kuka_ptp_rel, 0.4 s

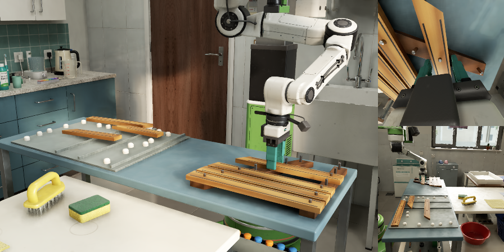R joints -102 86 118 111 -75 -66 78, 565 274 38, 0 0 -100, -100 1 0, 52. Torso joints 502. Base. Camera 1677 675 470, -81 -52 -27, -54 84 0

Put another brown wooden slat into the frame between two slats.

PTP_REL {A1 -0.03, A2 2.72, A3 -1.25, A4 2.68, A5 -2.11, A6 -0.59, A7 -1.41}
